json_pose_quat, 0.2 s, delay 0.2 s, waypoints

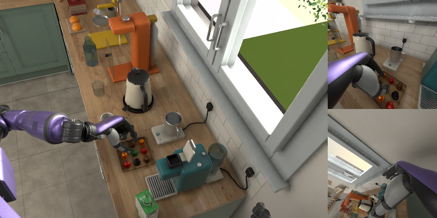R 785 -96 479, -11 98 -15, 97 8 -21, 168, tips 26 -18 216, 37 182 218, 7 183 219, -22 184 213, -49 181 180. L 642 493 75, 47 -39 -79, -63 -77 0, 22, tips 26 -48 218, 27 -117 220, 11 -76 130, -17 -70 115, -37 -68 104. Camera 437 -232 1334, 28 55 -79, 93 -37 7
{"right": {"position": [0.785, -0.096, 0.479], "rotation": [0.530, -0.563, -0.508, -0.380], "gripper": 0.168, "thumb": [0.026, -0.018, 0.216], "index": [0.037, 0.182, 0.218], "middle": [0.007, 0.183, 0.219], "ring": [-0.022, 0.184, 0.213], "little": [-0.049, 0.181, 0.180]}, "left": {"position": [0.642, 0.493, 0.075], "rotation": [0.108, 0.892, -0.318, 0.304], "gripper": 0.022, "thumb": [0.026, -0.048, 0.218], "index": [0.027, -0.117, 0.220], "middle": [0.011, -0.076, 0.130], "ring": [-0.017, -0.070, 0.115], "little": [-0.037, -0.068, 0.104]}}

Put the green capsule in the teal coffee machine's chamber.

{"right": {"position": [0.785, -0.096, 0.480], "rotation": [0.531, -0.561, -0.508, -0.380]}, "left": {"position": [0.642, 0.473, 0.043], "rotation": [0.107, 0.889, -0.323, 0.308], "gripper": 0.016, "thumb": [0.026, -0.050, 0.217], "index": [0.027, -0.113, 0.219], "middle": [0.010, -0.076, 0.129], "ring": [-0.017, -0.069, 0.115]}}
